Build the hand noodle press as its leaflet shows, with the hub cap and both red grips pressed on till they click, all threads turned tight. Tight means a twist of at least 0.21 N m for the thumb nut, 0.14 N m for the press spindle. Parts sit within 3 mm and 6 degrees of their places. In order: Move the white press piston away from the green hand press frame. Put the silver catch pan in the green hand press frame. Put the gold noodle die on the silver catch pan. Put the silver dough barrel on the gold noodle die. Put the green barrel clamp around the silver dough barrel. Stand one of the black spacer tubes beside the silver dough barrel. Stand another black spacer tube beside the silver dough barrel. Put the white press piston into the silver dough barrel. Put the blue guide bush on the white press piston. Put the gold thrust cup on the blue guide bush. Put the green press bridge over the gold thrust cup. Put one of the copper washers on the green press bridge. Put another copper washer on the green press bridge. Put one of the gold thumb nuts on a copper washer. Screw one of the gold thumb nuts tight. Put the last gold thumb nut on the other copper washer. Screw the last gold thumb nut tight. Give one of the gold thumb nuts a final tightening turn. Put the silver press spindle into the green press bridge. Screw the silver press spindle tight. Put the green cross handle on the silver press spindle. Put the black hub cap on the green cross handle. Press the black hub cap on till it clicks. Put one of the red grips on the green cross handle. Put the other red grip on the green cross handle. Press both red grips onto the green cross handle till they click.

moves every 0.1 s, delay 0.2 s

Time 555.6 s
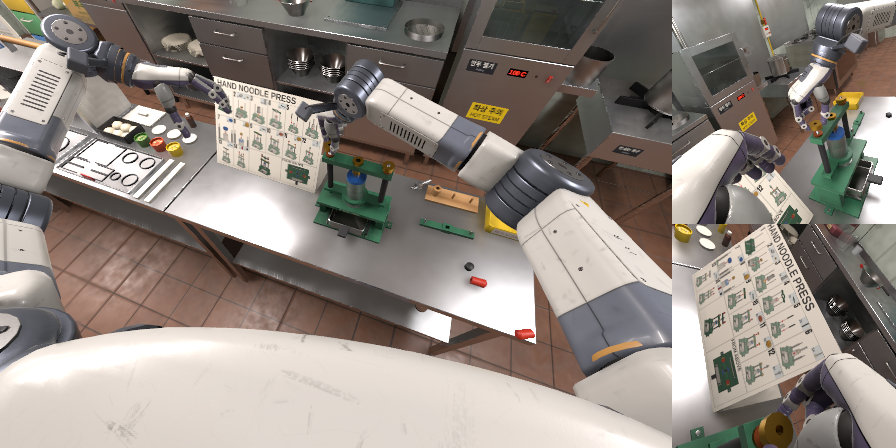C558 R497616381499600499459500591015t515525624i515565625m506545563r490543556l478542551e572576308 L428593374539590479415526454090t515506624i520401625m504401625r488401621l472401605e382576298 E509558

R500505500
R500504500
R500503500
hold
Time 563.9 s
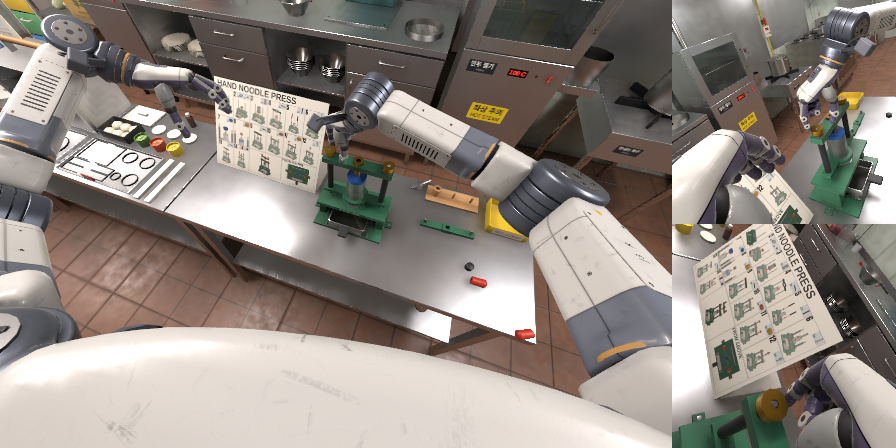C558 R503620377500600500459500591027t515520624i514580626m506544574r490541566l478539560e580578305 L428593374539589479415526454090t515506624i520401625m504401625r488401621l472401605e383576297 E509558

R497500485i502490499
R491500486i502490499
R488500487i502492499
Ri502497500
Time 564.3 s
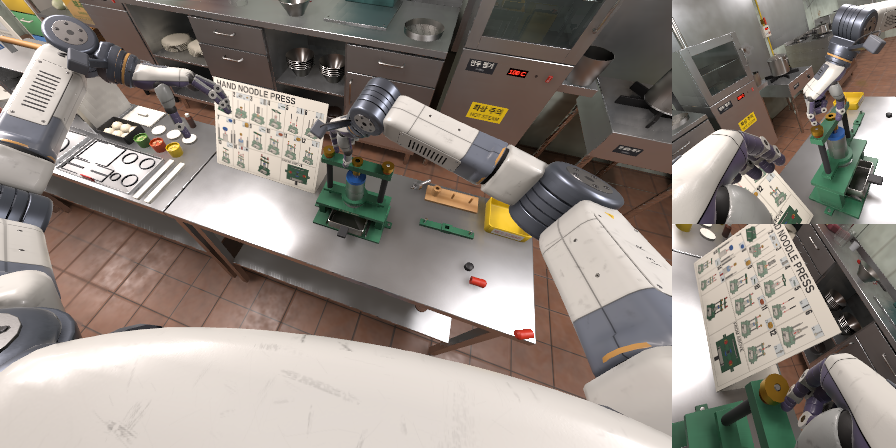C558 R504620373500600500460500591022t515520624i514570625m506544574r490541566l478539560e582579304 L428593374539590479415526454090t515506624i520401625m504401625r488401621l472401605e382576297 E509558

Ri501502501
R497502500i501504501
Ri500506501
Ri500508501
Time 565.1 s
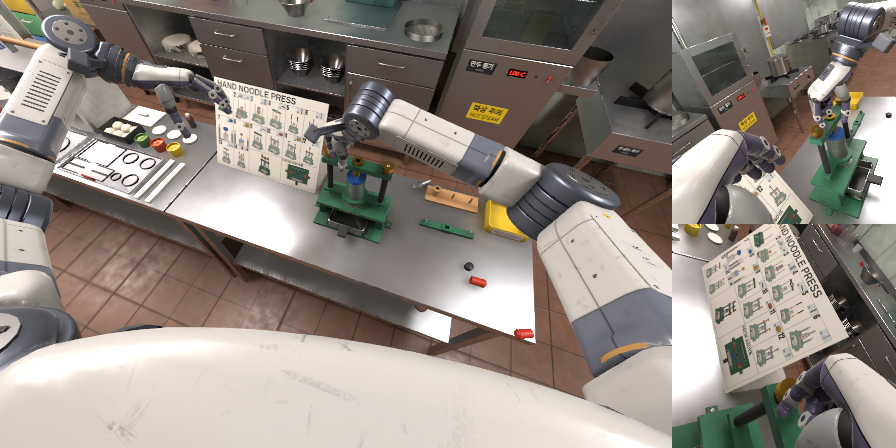C558 R500619371500600500459500591021t515520624i516567625m506544574r490541566l478539560e580579305 L428593374539590479415526454090t515506624i520401625m504401625r488401621l472401605e382577298 E509558

R489502510i498513501
R492502513i498514500
R497501516i498514500
R502501516i498511500
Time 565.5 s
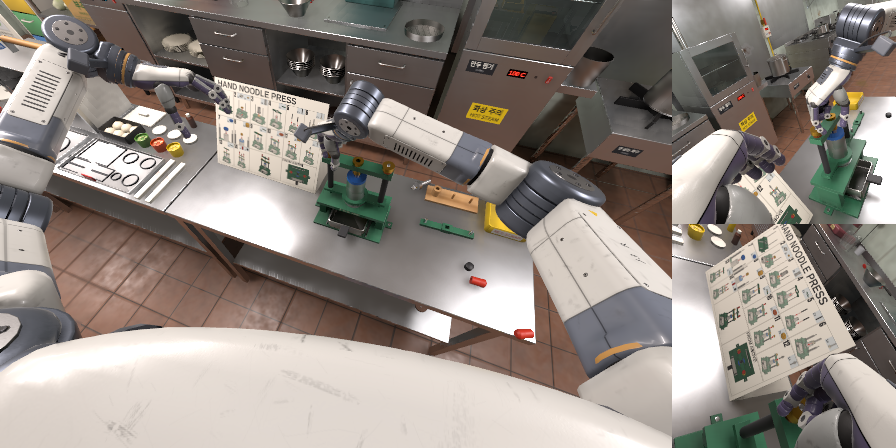C558 R496620372500600500458500591022t515520624i516570625m506544574r490541566l478539560e577579306 L428593374539590479415526454090t515506624i520401625m504401625r488401621l472401605e383577298 E509558

R506500515
R509500511i499500500
R510499507i501493500
R512500504i501491500
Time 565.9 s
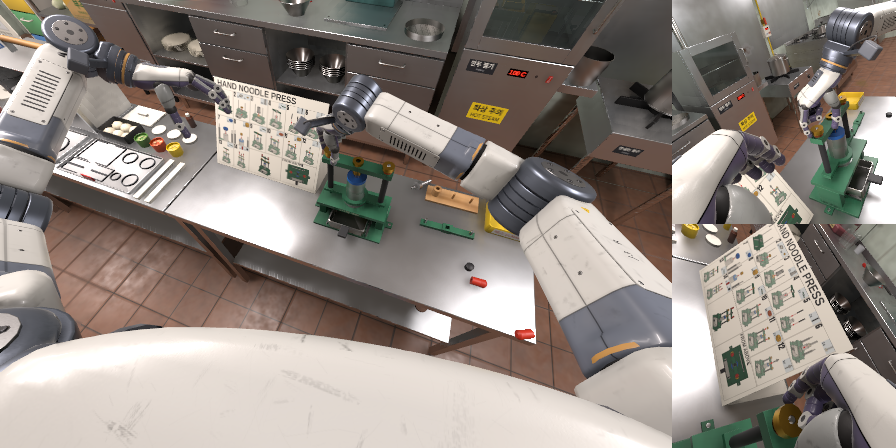C558 R497620377500600499459501591029t515520624i514583626m506544574r490541566l478539560e574578306 L428593374539590479415526454090t515506624i520401625m504401625r488401621l472401605e382576297 E509558

R512500501
R512501497i501493500
R511500492i501493499
R509500488i501491499
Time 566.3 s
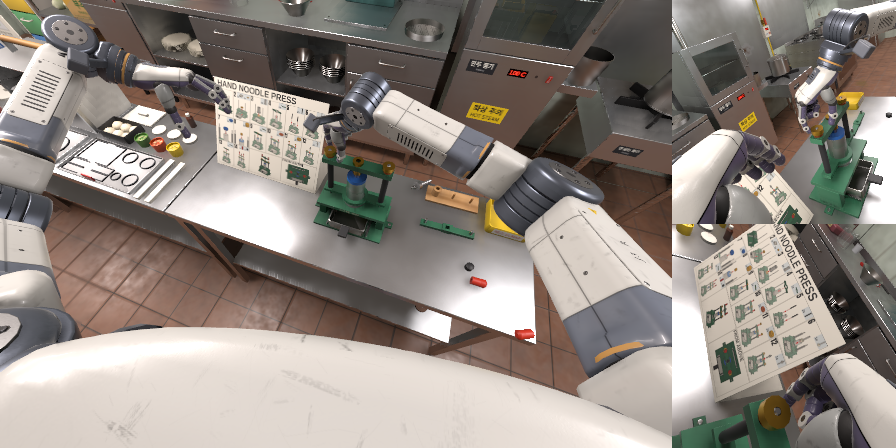C558 R501620378500600500459500591027t515520624i515579626m506544574r490541566l478539560e577578306 L428593374539590479415526454090t515506624i520401625m504401625r488401621l472401605e383576297 E509558

R504500486i501490499
R499500485i501490499
R493500485i501490499e504499499
R489500486i502491499
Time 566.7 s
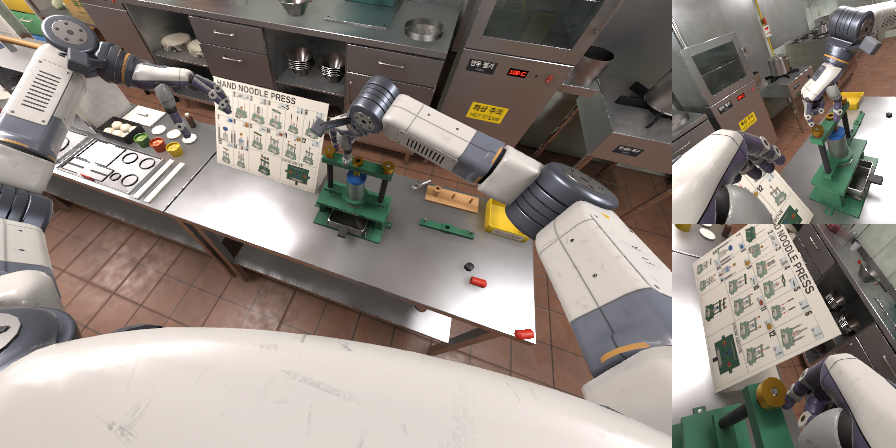C558 R504620374500600500459500591025t515520624i514576625m506544574r490541566l478539560e581579304 L428593374539590479415526454090t515506624i520401625m504401625r488401621l472401605e382576297 E509558

R484500489
R483501493i501500500
R483502499i501503501
R486502504i500506501
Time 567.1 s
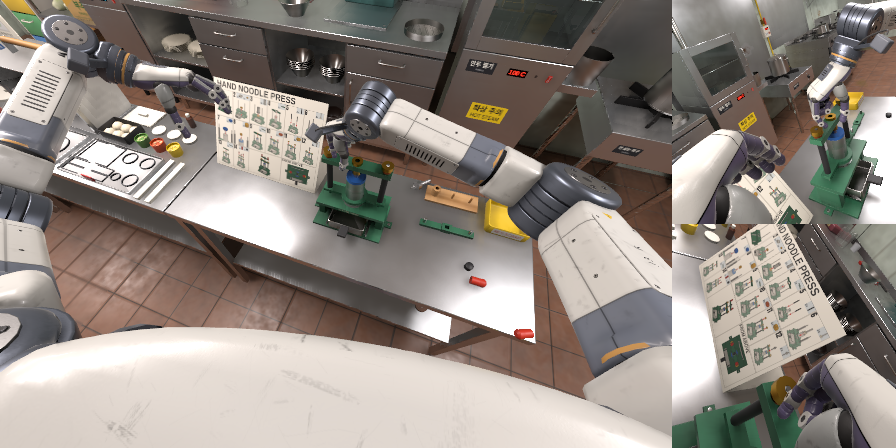C558 R500619371500600500459500591019t515520624i516565624m506544574r490541566l478539560e581579305 L428593374539590479415526454090t515506624i520401625m504401625r488401621l472401605e382576298 E509558

R489501508i500507502
R493501511i499510502
R496501514i499512502
R500501516i498513501
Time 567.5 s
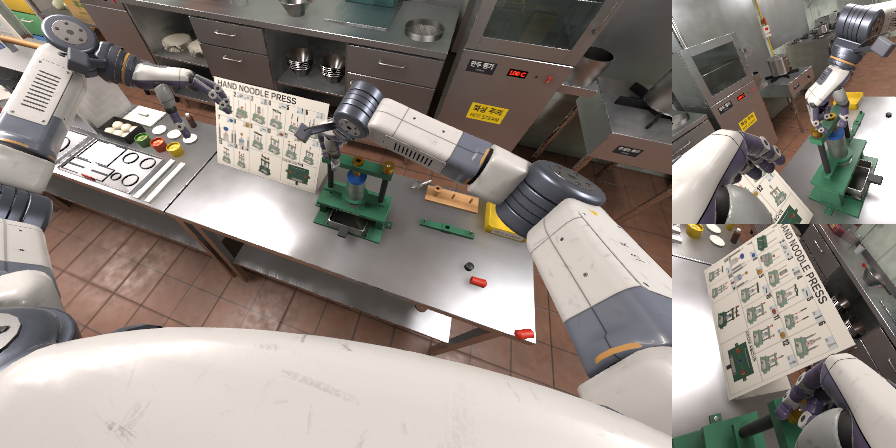C558 R496620372500600500458500591019t515520624i517565624m506544574r490541566l478539560e576579306 L428593374539590479415526454090t515506624i520401625m504401625r488401621l472401605e382576298 E509558

R506501516i498514501
R511501514i497512501
R515500511i497508500
R514500505i499500500
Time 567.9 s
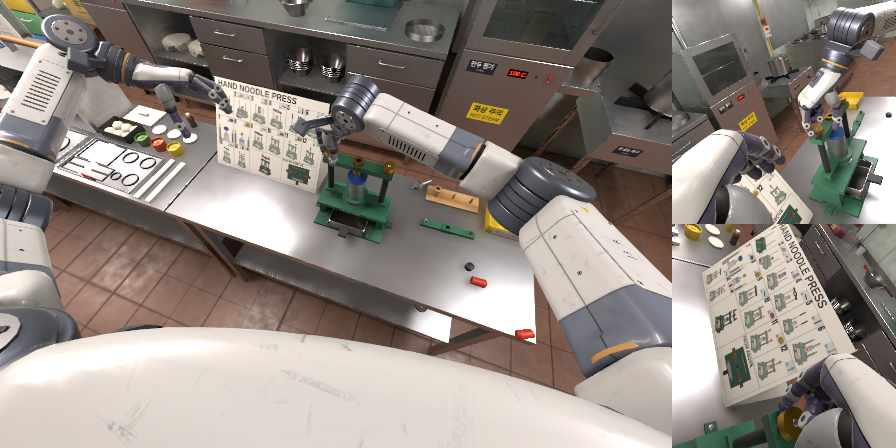C558 R497620377500600500458501591027t515520624i515579626m506544574r490541566l478539560e575578306 L428593374539590479415526454090t515506624i520401625m504401625r488401621l472401605e383576297 E509558

R512499500i500495500
R510500495i501494500
R509500493i501494499
R508501490i501492499
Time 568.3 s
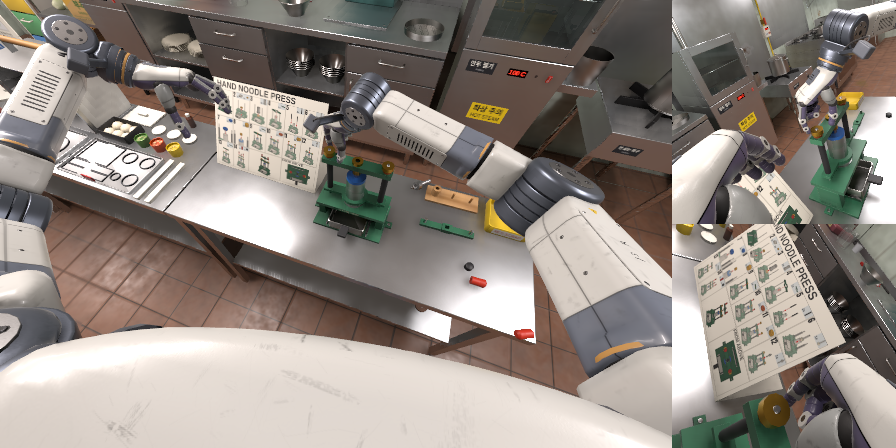C558 R501620378500600500459500591027t515520624i514580626m506544574r490541566l478539560e578578306 L428593374539590479415526454090t515506624i520401625m504401625r488401621l472401605e382576298 E509558

R506500487i501489499
R502500484i501487499
R496500484i502485499
R490500485i503484499
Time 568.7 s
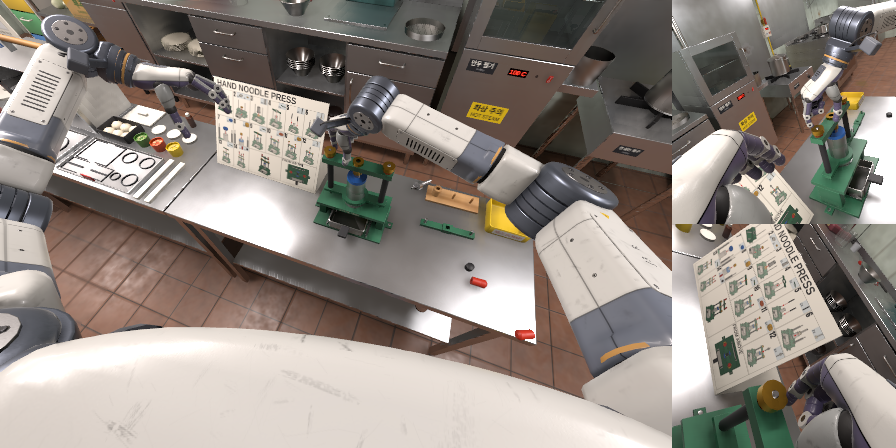C558 R504620375500600500459500591028t515520624i513582625m506544574r490541566l478539560e581579304 L428594374539589479415526454090t515506624i520401625m504401625r488401621l472401605e382576297 E509558

R484500487i503483498
R480500489i503485498
R477501493i503491499e488497505
R482502502i501499500
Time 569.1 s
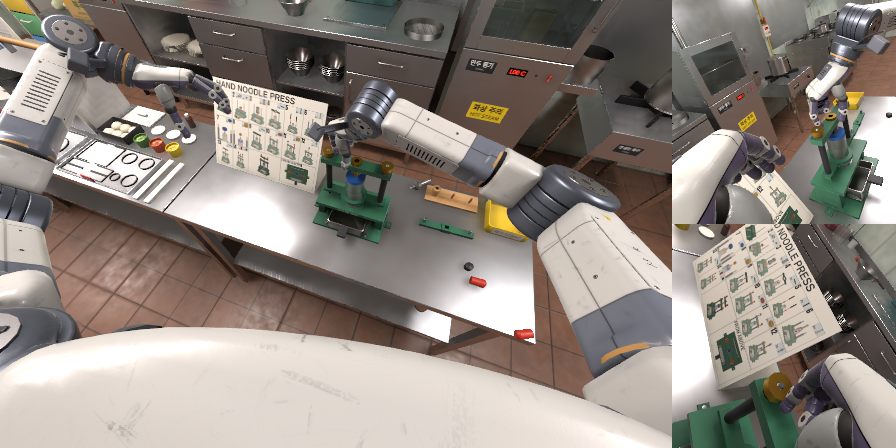C558 R500620371500600500460500592020t515520624i516565624m506544574r490541566l478539560e580580304 L428593374539590479415526454090t515506624i520401625m504401625r488401621l472401605e381576297 E509558

R488501508i500506501
R494500511i498509501
R498499512i498511502
R502499513i498510502
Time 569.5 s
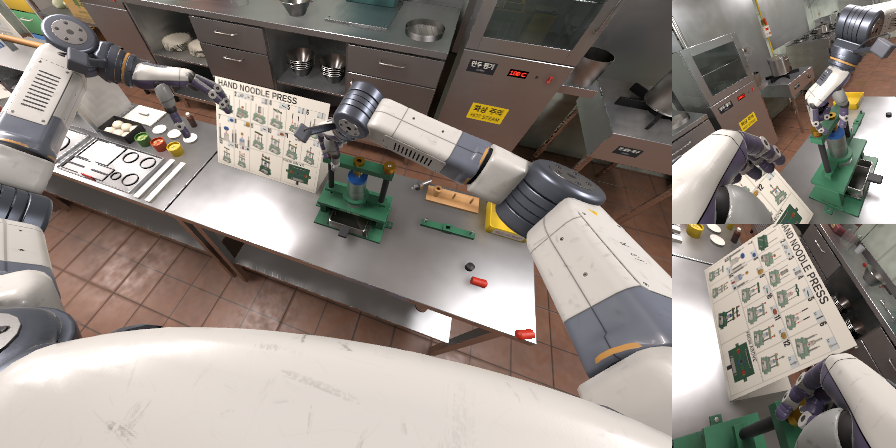C558 R497620372500600500459501591020t515520624i517565624m506544574r490541566l478539560e578579305 L428593374539590479415526454090t515506624i520401625m504401625r488401621l472401605e383576297 E509558

R506500515i497513502
R510500516i497515502
R515501515i496518502
R520501514i495521502
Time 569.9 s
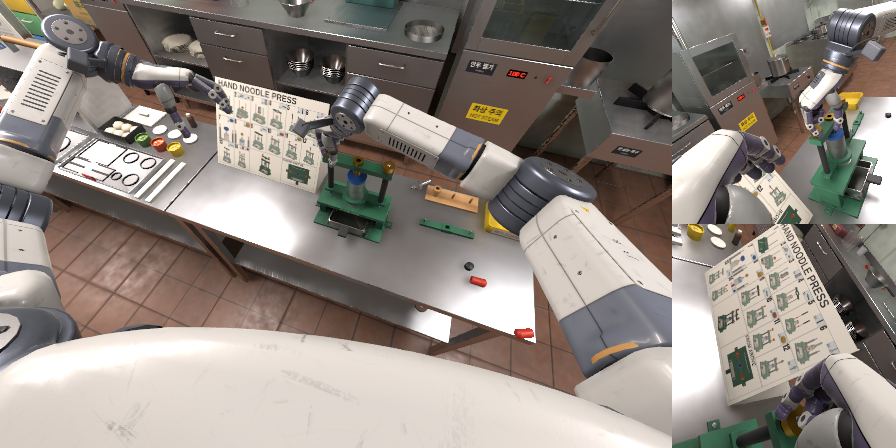C558 R496620376500600499457501590018t515520624i517563624m506544574r490541566l478539560e575578308 L428593374539590479415526454090t515506624i520401625m504401625r488401621l472401605e383577299 E509558

R524501511i495524502
R527501509i494526501
R528501507i493526500
R528502505i491525500
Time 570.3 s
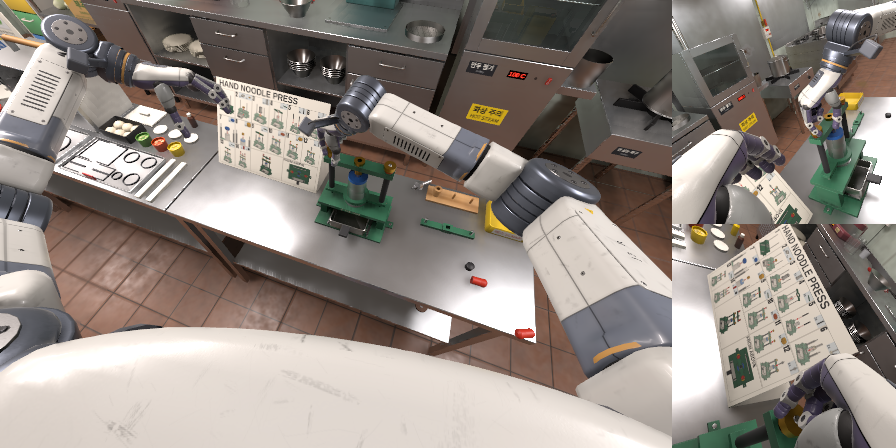C558 R498620375499600499456501590021t515520624i520567625m506544574r490541566l478539560e578579307 L429593374540589479415527454090t515506624i520401625m504401625r488401621l472401605e384577299 E509558

R525502503i489522499
R522503502i488518498
R517503502i487512498
R512503502i486506498
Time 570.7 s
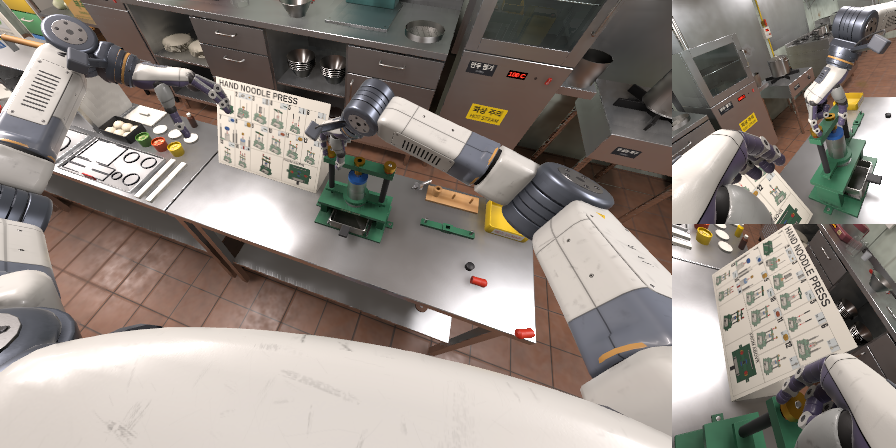C558 R500620372499600499454500589029t515520624i521584626m506544574r490541566l478539560e582580305 L429593374540589479415527454090t515506624i520401625m504401625r488401621l472401605e384577299 E509558

R507503503i486501498
R503503505i487497498
R501502508i489494499
R500502510i490493499
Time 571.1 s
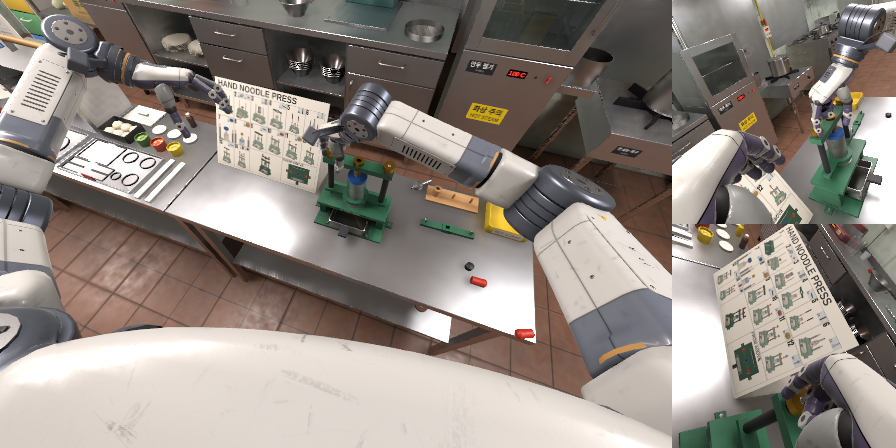C558 R498620370499600499455500589030t515520624i515587625m506544574r490541566l478539560e581580305 L428593374539589479415526454090t515506624i520401625m504401625r488401621l472401605e383576298 E509558

R500502512i492493499
R501502514i494494499
R502502515i494496499
R505502516i494499499
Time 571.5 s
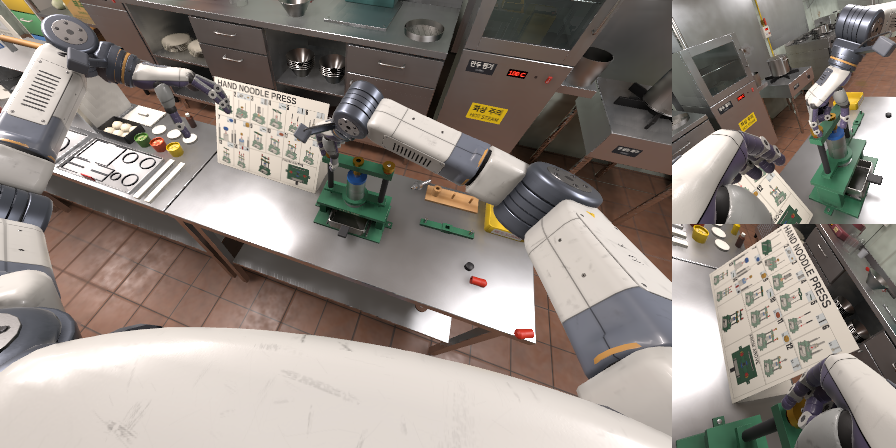C558 R495620372500600500457500590024t515520624i514575625m506544574r490541566l478539560e576580306 L428593374539590479415526454090t515506624i520401625m504401625r488401621l472401605e383576298 E509558

R509502516
R513502516i493508500
R513502518i492512500
R512502520i492516501e497494503
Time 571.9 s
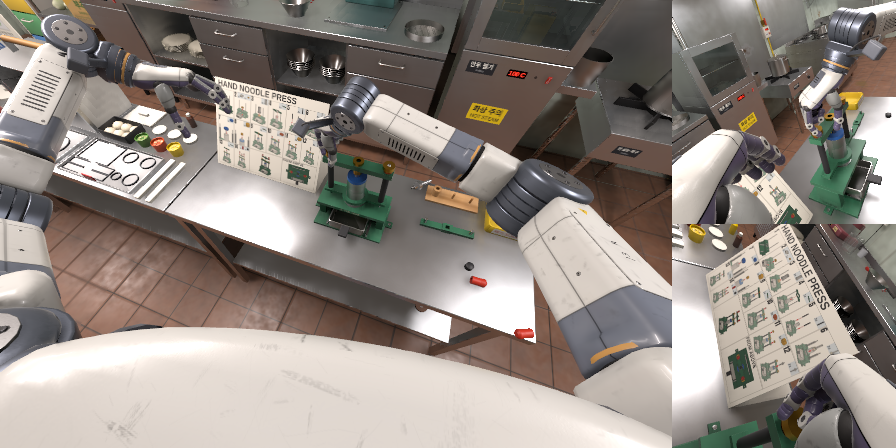C558 R495620376499600499457500590018t515520624i515563624m506544574r490541566l478539560e575579307 L428593374539590479415526454090t515506624i520401625m504401625r488401621l472401605e383577299 E509558

R511497519i491520501e498491503
R512491516i491524501
R513489514i490528501
Ri490529501
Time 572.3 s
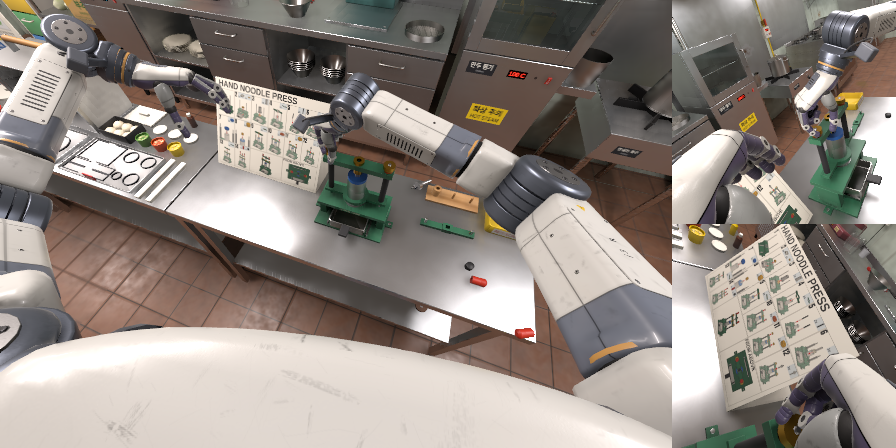C558 R495619378499600499456501590017t515520624i516561623m506544574r490541566l478539560e573577308 L428593374539590479415526454090t515506624i520401625m504401625r488401621l472401605e383576299 E509558

Ri499500500
Ri502489500
R497498498i503487500
Ri502492500
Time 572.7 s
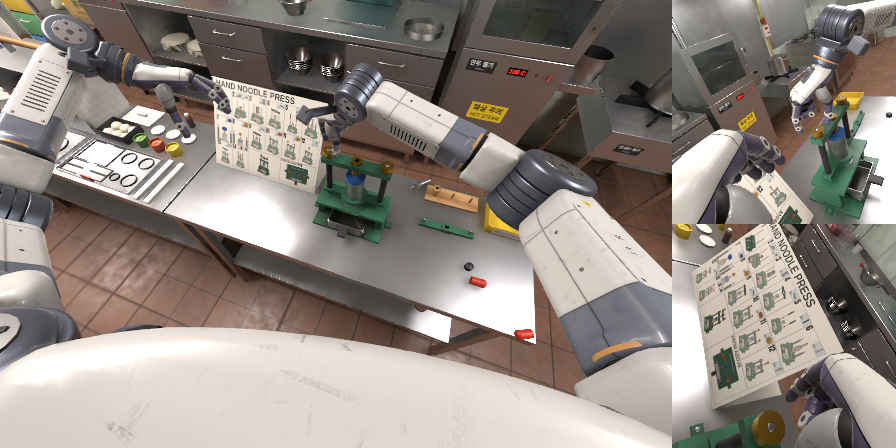C558 R497617380500600500459500591028t515520624i513581625m506544574r490541566l478539560e573576307 L428593374539590479415526454090t515506624i520401625m504401625r488401621l472401605e382576297 E509558

hold
Ri500499500
Rt500495501i501506501m500500506
Rt500485502i502516502m499506526
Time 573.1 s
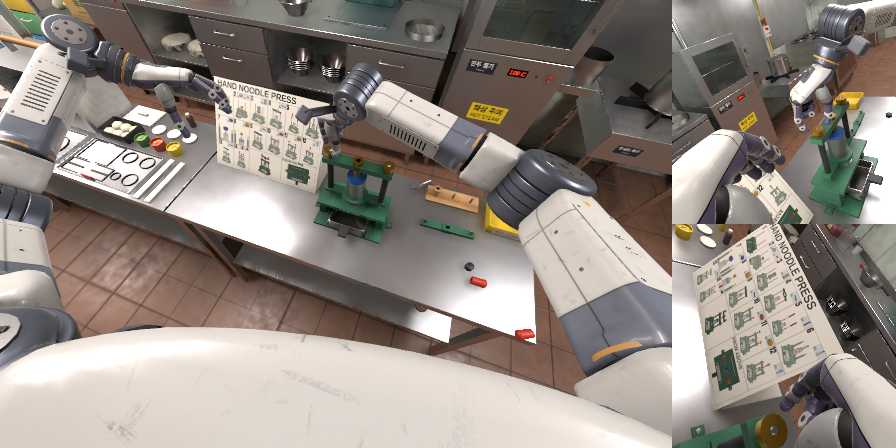C558 R497617380500600500459500591024t515520624i515574625m506544574r490541566l478539560e573576307 L428593374539590479415526454090t515506624i520401625m504401625r488401621l472401605e382576297 E509558

Rt500475500i506524500m498530545
Rt500474498i505520499m500552542
Ri502515497m501551523
Ri504508498m501534506
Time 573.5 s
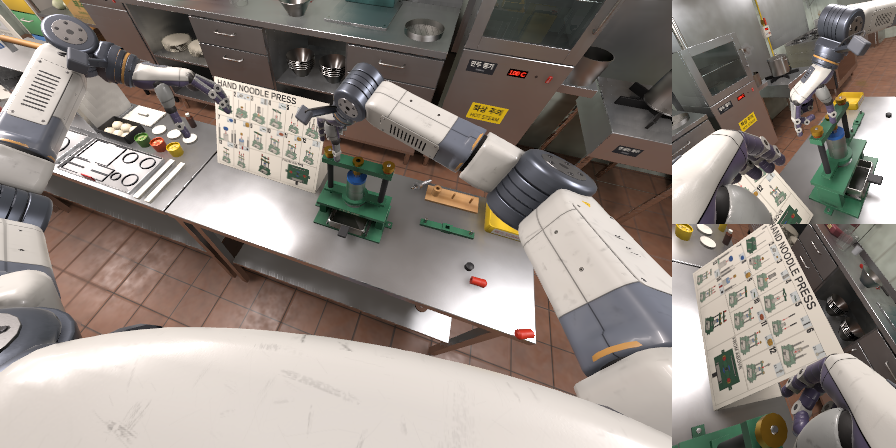C558 R497617380500600500459500591073t515496625i520598626m505571620r490541566l478539560e573576308 L428593374539590479415526454090t515506624i520401625m504401625r488401621l472401605e383576298 E509558

Rm501516500
hold
R500500500
Ri500499500
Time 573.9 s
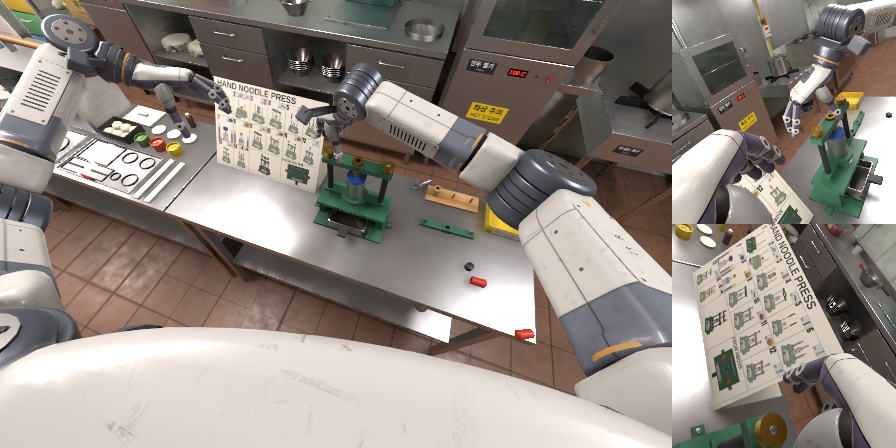C558 R497617380500600500459500591096t515488623i524606624m506605625r490541566l478539560e573576308 L428593374539590479415526454090t515506624i520401625m504401625r488401621l472401605e382576298 E509558

R500500500500498500500
R500500500500494500500t500502501i500497501m500497500
R500500500500489500500i500498501
R500500501500485500500t500505501i500496501m500495500
R500500501500482500500t500509502i500495501m500499500
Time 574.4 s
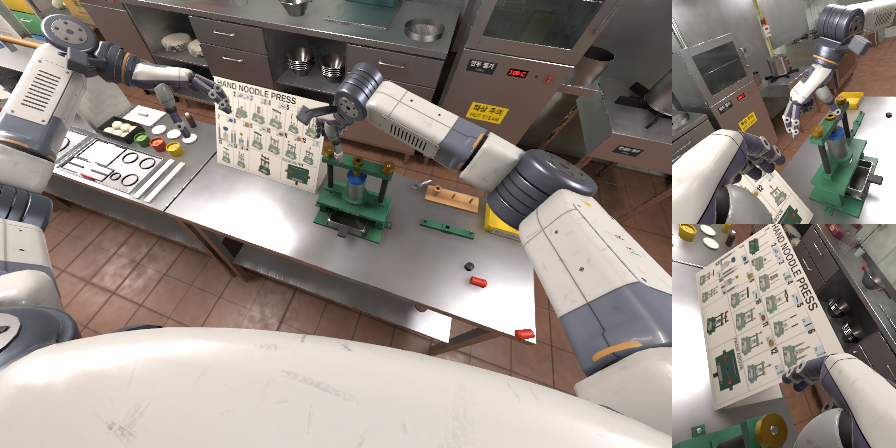C558 R497617380500600500454500589096t515489623i524604625m506604625r490541566l478539560e573576307 L428593374539590479415526454090t515506624i520401625m504401625r488401621l472401605e382576298 E509558

R501500501500482500500t500502500i500499500m500499500
R500500500500481501500t500504501i500499500m500497500
R500500500500481501500t500512502i500495501m500492500r500500497l501501498
R500500500500481500500t500504500i500496500m500495500r500499500l501500500
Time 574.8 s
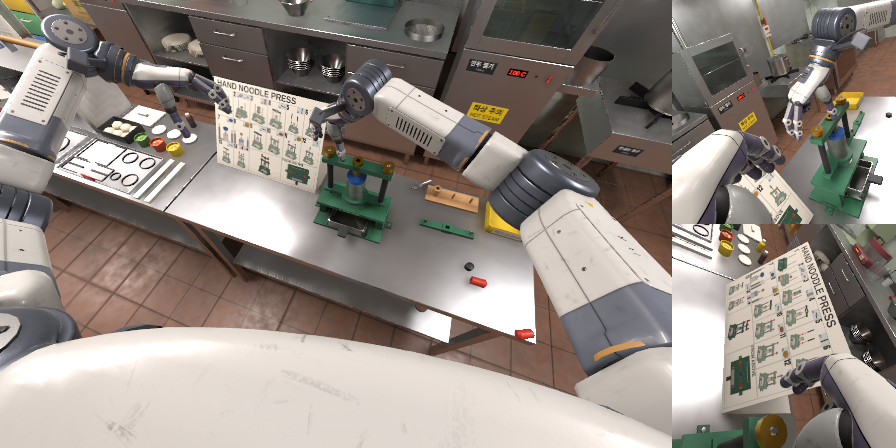C558 R497617380501600500436500576091t515495625i524600626m506602625r490541566l478539560e574576307 L428593374539590479415526454090t515506624i520401625m504401625r488401621l472401605e382576297 E509558

R500500500500481500500t500500499m500495500
R499500501500481500500t500496498i500499499m500496500l500500501
R499500500500481500500t500500499i500497499m500495500
R500501500500481500500t500503500i500496500m500496500
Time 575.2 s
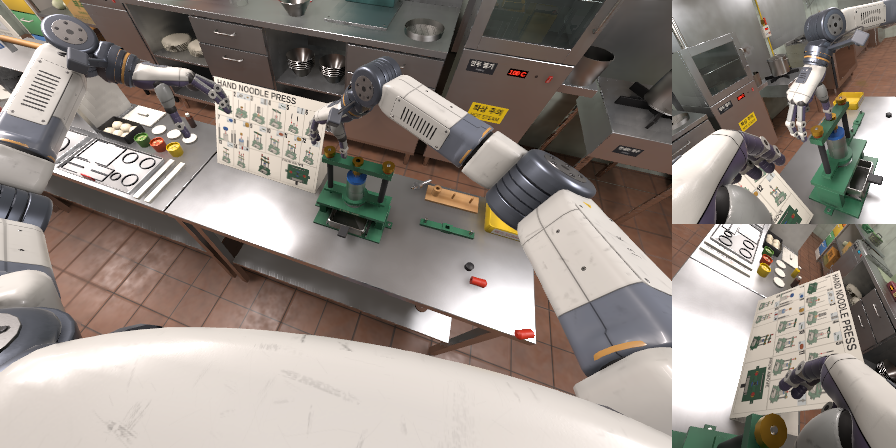C558 R497617380500600500419500558080t515500625i524596626m506595625r490540566l479539559e572576308 L428593374539590479415526454090t515506624i520401625m504401625r488401621l472401605e382576298 E509558

R500500500500481500500t500505500i500495500m500495500
R500500501500481500500t500505500i500495500m500496500
R500500501500481500500t500504500i500496500m500495500e483490505
R500500500500481500500t500504500i500495500m500496500
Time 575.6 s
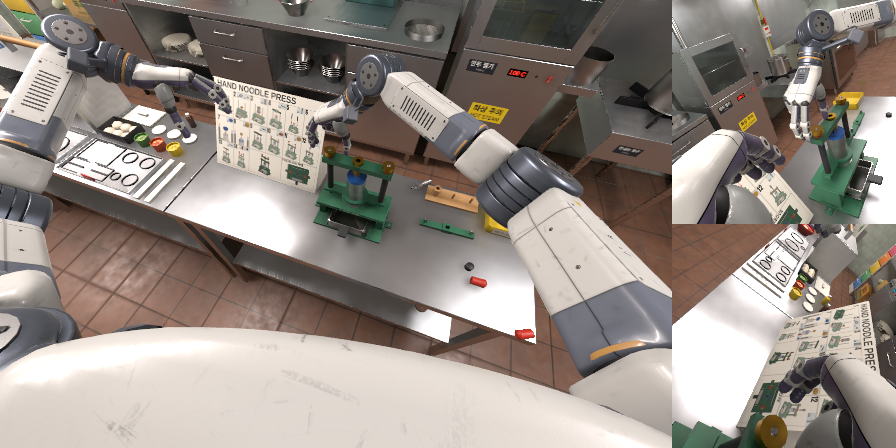C558 R497617380500600500408500539073t515502625i524591626m506590625r490540566l479539559e568576308 L428593374539590479415526454090t515506624i520401625m504401625r488401621l472401605e382576298 E509558

R500500500500481500500t500504500i500495500m500495500e480483507
R499500500500481500500t500504500i500495500m500496500
R500500501500482500500t500504500i500495500m500495500e472481505
R499501500500485500500t500504500i500495500
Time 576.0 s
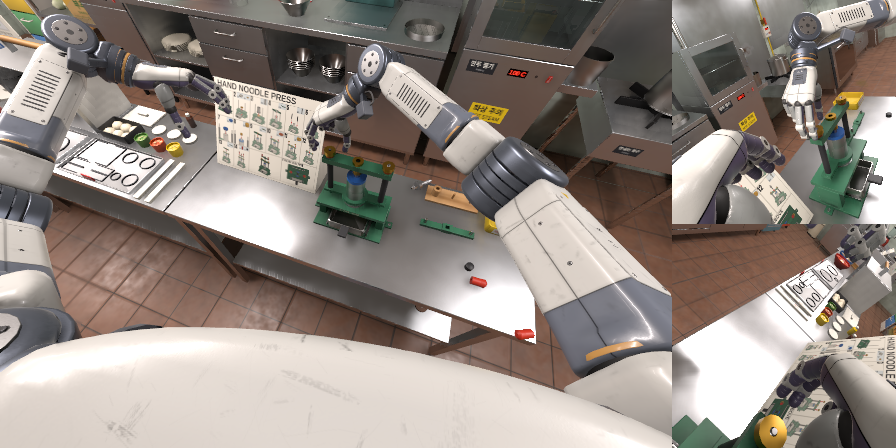C558 R497617380500600500401500512061t515508624i524584625m506583625r490540566l479539559e559570311 L428593374539590479415526454090t515506624i520401625m504401625r488401621l472401605e382576298 E509558

R500502501500489499500t500504500i500495500m500495500
R500504500t500504500i500496500
R501506500t500504500i500495500m500495500
R501508500500500500500t500504500
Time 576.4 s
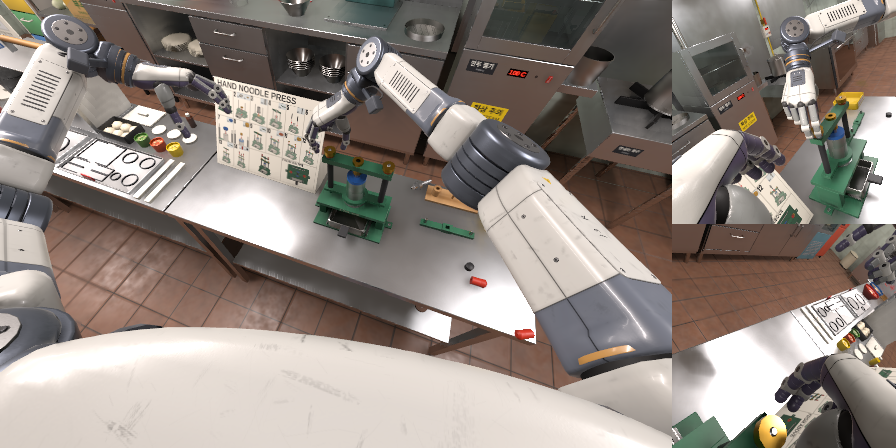C558 R497618381500600500400500493050t515513624i524578625m506578625r490540566l479539559e550566311 L428593374539590479415526454090t515506624i520401625m504401625r488401621l472401605e382576298 E509558

R500507500t500504500
Rt500501500
Rt501507499i500496499m500497499r500501499l500500499
R500500500t500501500i500499500m500499500r500501500l500500501
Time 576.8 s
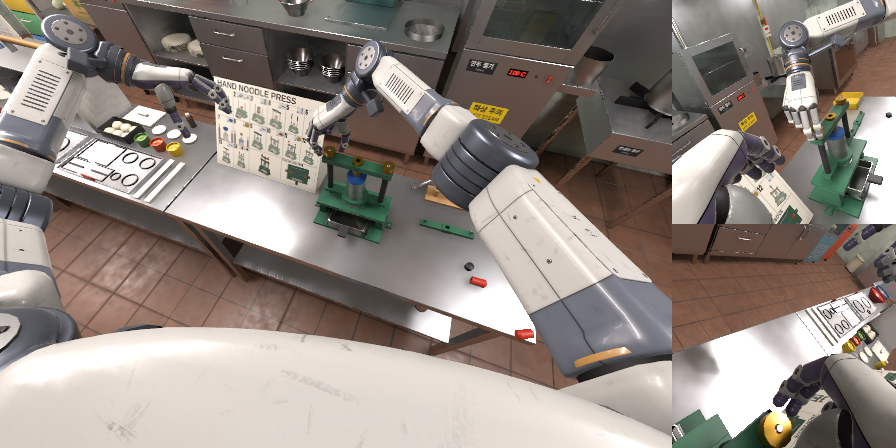C558 R497620381500600500400500493042t515517624i524574625m506574625r490540566l479539559e549567311 L428593374539590479415526454090t515506624i520401625m504401625r488401621l472401605e382576298 E509558

Rt501509499i500495500m500495499r500500499l500500499
Rt500504500m500496500r500500501l500500501
Ri500495500m500496500
Rt499502501i500495500m500496501
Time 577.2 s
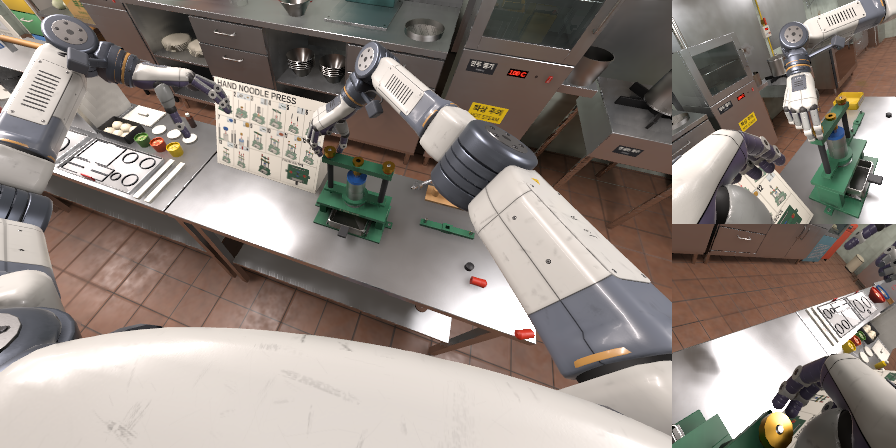C558 R497620381500600500400500493032t516523624i524570625m506570625r490540565l479539559e549567311 L428593374539590479415526454090t515506624i520401625m504401625r488401621l472401605e382576298 E509558

Rt499503500i500495500m500496500
Rt500504500i500498500m500495500
Rt500499500i500501500m500495500
Rt500505499i500497499m500498499l500500499
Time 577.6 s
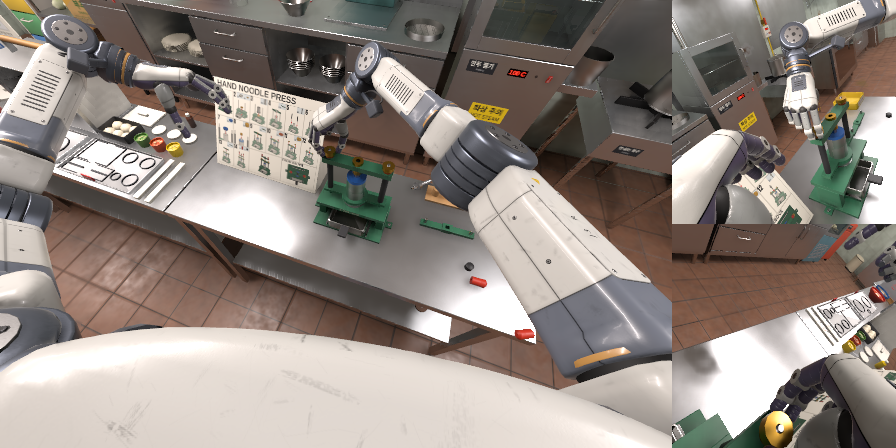C558 R497620381500600500400500493026t515525625i524566626m506565625r490540566l478539560e549567311 L428593374539590479415526454090t515506624i520401625m504401625r488401621l472401605e382576298 E509558

Rt501517496i499490498m500494497r500500497l501500498
Rt502524493i498488497m500491496l501500497
Rm500491496r500500497
Rt502523493i498487496m500490496r500500497l501500497
Rt503524493m499489496r500500497
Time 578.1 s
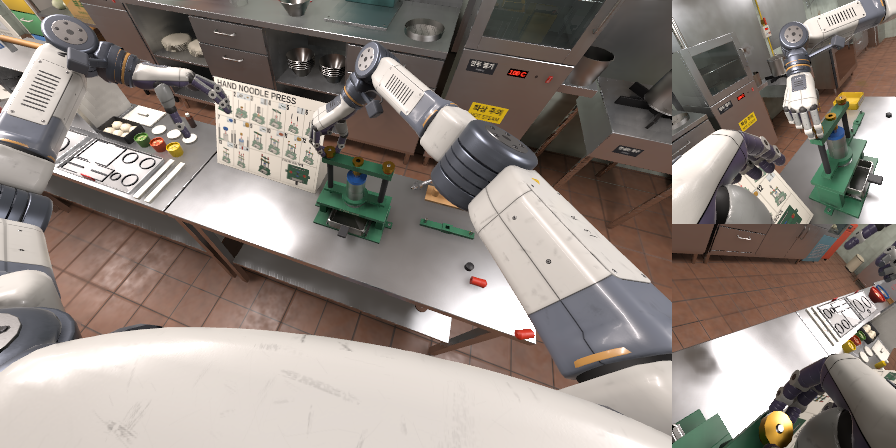C558 R497620381500600500400500493023t515527624i524565626m506564625r490540563l479539557e549567311 L428593374539590479415526454090t515506624i520401625m504401625r488401621l472401605e382576297 E509558

Rt503524492r500500497l500500498
Rt503525492r500500497l500500498
Rt503526491i498486495m500489495l500500498
Rr500501497l500501498
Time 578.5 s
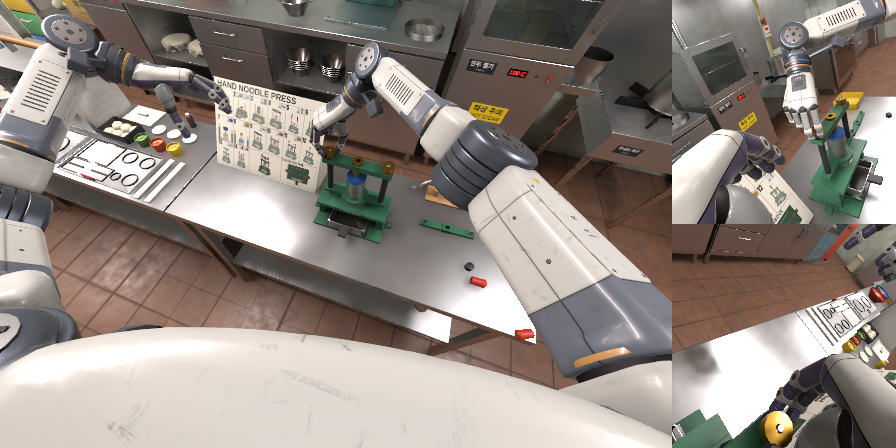C558 R497620381500600500400500493022t515527624i524565626m505563625r490540560l479539554e549567311 L428593374539590479415526454090t515506624i520401625m504401625r488401621l472401605e382576298 E509558

R500500500500502500500t503527491i498485495l500501498e506497502
R500500501500509500500t503527490m500488495e523501500
R500500500500516500500t504528490r499501499l500501499e537501501
R500500499500520500500t504529489i497485495l500501499
R500500500500521500500t506531488i496484495m499487494r500501499
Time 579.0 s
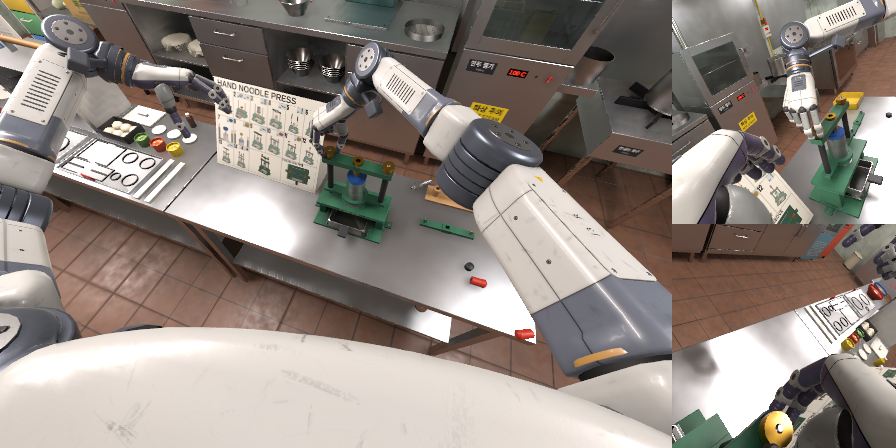C558 R497620381501600500400501500022t514527624i525564625m506563625r490541557l479540552e556567311 L428593374539590479415526454090t515506624i520401625m504401625r488401621l472401605e383576298 E509558

R500500500500522500500m499486493r500501499l500501499
R500500501500520500500t510531488m499485493r500502499
R500500501501516500500t512531488
R500500502500511501500
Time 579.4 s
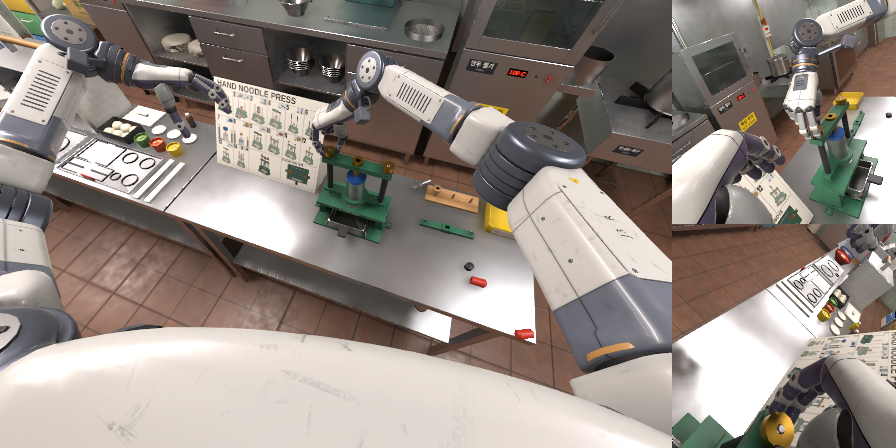C558 R497620381501600500403501526021t508528624i524563625m506564625r490542556l478542551e567567311 L428593374539590479415526454090t515506624i520401625m504401625r488401621l472401605e382576298 E509558

R501500502500509500500t516531488
R500501501500498500500
Rt518532488m499484493
hold
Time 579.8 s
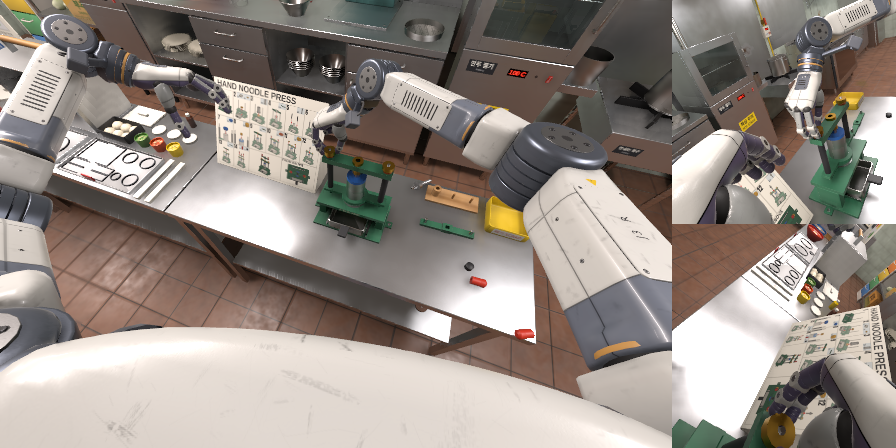C558 R496620380500600499408500539020t507528623i524562625m506564625r490543556l478542551e570567310 L428593374539590479415526454090t515506624i520401625m504401625r488401621l472401605e382576298 E509558

hold
Rt518532487i497485494
Rt511518495i498492497m500491497
Rt501502500i500499500m500499500
Rt500498500i500502500m500502500
